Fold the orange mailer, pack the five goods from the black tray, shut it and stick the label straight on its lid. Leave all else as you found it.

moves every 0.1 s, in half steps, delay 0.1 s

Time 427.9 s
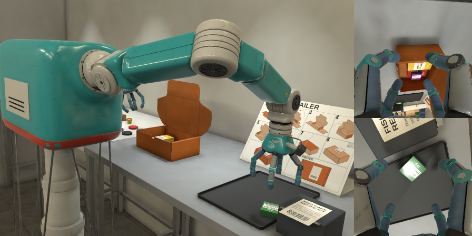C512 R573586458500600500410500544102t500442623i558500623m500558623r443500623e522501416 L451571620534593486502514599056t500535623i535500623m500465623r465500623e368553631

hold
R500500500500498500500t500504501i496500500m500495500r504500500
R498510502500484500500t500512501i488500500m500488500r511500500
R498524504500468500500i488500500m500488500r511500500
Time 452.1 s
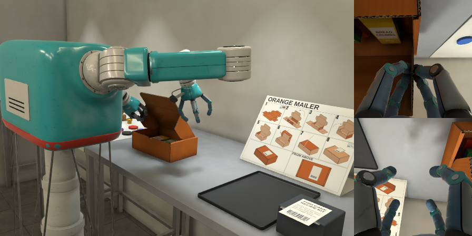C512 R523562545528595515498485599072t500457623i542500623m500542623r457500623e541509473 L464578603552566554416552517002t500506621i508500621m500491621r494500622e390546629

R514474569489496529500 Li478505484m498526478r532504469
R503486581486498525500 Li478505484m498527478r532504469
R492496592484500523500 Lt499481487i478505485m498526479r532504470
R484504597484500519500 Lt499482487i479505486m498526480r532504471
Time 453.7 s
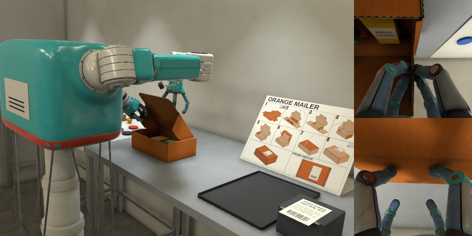C512 R499567588495600495499505600071t500458623i541500623m500542623r457500623e519515520 L463579603552566554416552517002t500507622i509500622m500491621r494500622e390546629

Rt500499500i502500500 Lt499483488i482506488m498523482r530505473
R498500496500500498500 Lt500491495i490503495m499513492r517502488
Ri503500500 Lt500500501i499500500m500501500r501500500
Rt500498500 Lt500501500i502500500m500499500r499500500
Ri504500501 Lt500502500i503500500m500497500r498500500
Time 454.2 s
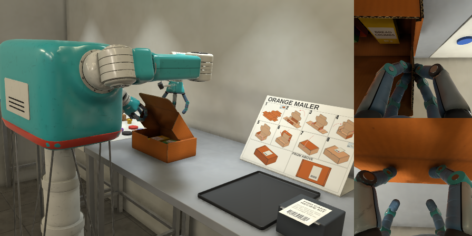C512 R499567588495600495499505600071t500458623i541500623m500542623r457500623e519515520 L463578603552566554416552517005t500508623i510500622m500490622r493500623e390546629

Lt500503499i503500499m500497499r497500499
Ri505500501 Lt500509499i508500500m500491500r489500499
R498500498 Lt500513500i510500501m500487501r485500500
Rt500501500 Li508500501m500490501r488500500
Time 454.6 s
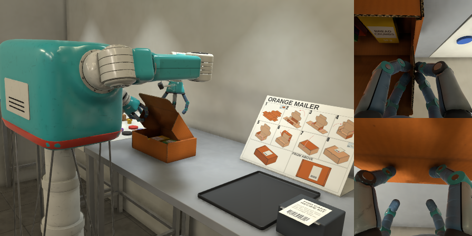C512 R499568588495600495499505600072t500457623i542500623m500542623r457500623e519515520 L464578603552566555416552517016t500514622i515500622m500485621r487500622e390546629

Rt500501500i505500501 Lt500505501i505500501m500496501r494500501
Lm500500501
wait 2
Ri505500500
hold
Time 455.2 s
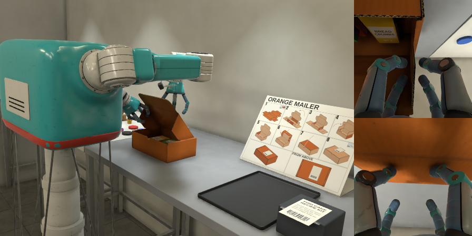C512 R499568588495600495499505600072t500457623i542500623m500542623r457500623e519515520 L464578603552566555416552517030t500522623i521500623m500478623r478500623e390546629

hold
Ri505500500
hold
L500498500
hold
L498498500
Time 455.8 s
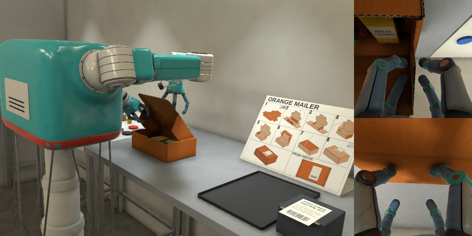C512 R499568588495600495499505600072t500457623i543500623m500542623r457500623e519515520 L464579603552566554416552517030t500522623i521500623m500478623r478500623e390546629

hold
hold
L481490482497500510500t500504500i505500500m500495500r496500500
Ri505500501 L467480469492498519500t500513500i513500500m500487500r488500500e520488496
L461476464490498523500t500521500i521500500m500479500r480500500e526474500
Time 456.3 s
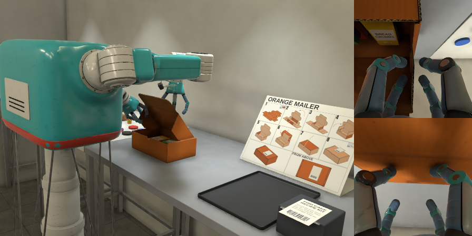C512 R499568588495600495499505600072t500457623i543500623m500542623r457500623e519515520 L461578601549569553414548516034t500524623i523500623m500476623r476500623e390546629

L456478474492498523500t500521500i521500500m500479500r479500500e522464504
L446484503498496524500i515500500e500448518
Ri503500500 L437486533502492522500t500506500e477436530
L433490552504494520500e451446534
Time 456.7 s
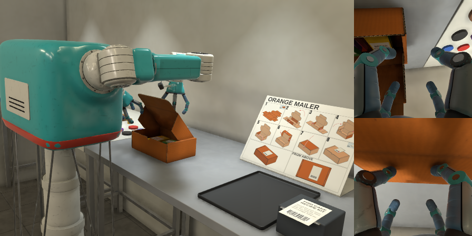C512 R499568588495600495499505600072t500457623i544500624m500542623r457500623e519515520 L451574599535578552407534512077t500546623i544500623m500455623r456500623e393538630

Ri502500500 L439492561504496518500
L455498560503504512500
L475502554499514506500
Ri501500500 L496508548498524502500
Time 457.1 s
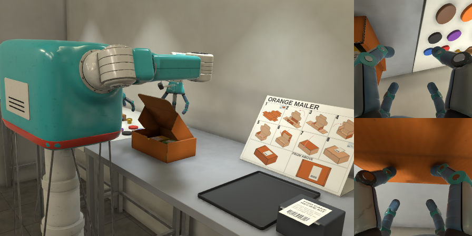C512 R499568588495600495499505600072t500457623i544500623m500542623r457500623e519515520 L439574612526580553404523513079t500547623i546500623m500454623r454500623e381529637

L512512545494530495500
L522514542493532493500
L525512540495534492500
L525512540495536492500
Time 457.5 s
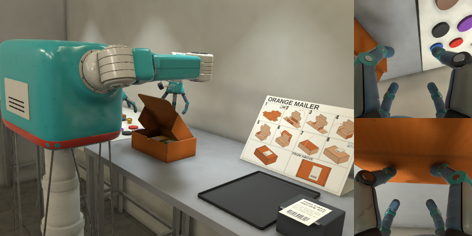C512 R499568588495600495499505600072t500457623i544500623m500542623r457500623e519515520 L444577622541581541411527536079t500547623i546500623m500454623r454500623e362525640

Ri500500499 L525514540493536491500
L525514540493536491500
L525514540493536491500
L525514540493536491500
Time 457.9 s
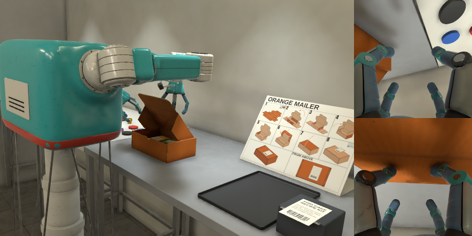C512 R499568588495600495499505600072t500457623i543500622m500542623r457500623e519515520 L449580630553580527423533554079t500547623i546500623m500454623r454500623e355523640

Ri500500501 L525514540493536491500
L527514540493536491500
L527514540493536491500e512482503
L525514538495536492500e520488504
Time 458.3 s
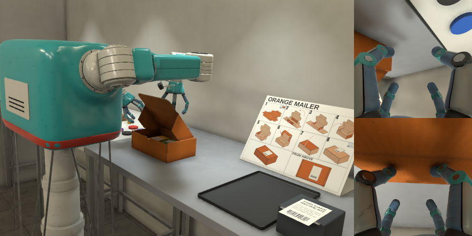C512 R499568588495600495499505600072t500457623i543500623m500542623r457500623e519515520 L455584639563578507442541570079t500547623i546500623m500454623r454500623e352521639

L525510538495534492500e524514502
L529512537495532492500e526548498
L533514535495530492500e531566493
L544522526495526494500e551566490
